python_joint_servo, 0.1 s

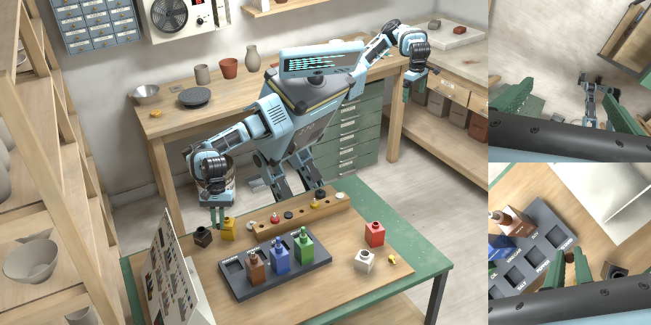R joints -25 73 80 98 69 -97 32, 341 -714 195, 27 -29 -92, -71 -70 1, 15. L joints 20 117 30 121 123 -92 40, 368 364 278, 0 0 -100, 0 -100 0, 110. Torso joints 390. Base. Camera 1330 -1248 1238, -67 46 -58, 62 78 -10
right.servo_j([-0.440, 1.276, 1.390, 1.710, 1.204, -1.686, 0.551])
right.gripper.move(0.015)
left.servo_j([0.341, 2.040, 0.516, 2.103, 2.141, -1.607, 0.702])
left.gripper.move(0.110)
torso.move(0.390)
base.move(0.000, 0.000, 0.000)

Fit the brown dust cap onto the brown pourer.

right.servo_j([-0.428, 1.452, 1.306, 1.596, 1.244, -1.632, 0.626])
right.gripper.move(0.000)
left.servo_j([0.342, 2.039, 0.517, 2.103, 2.142, -1.607, 0.702])
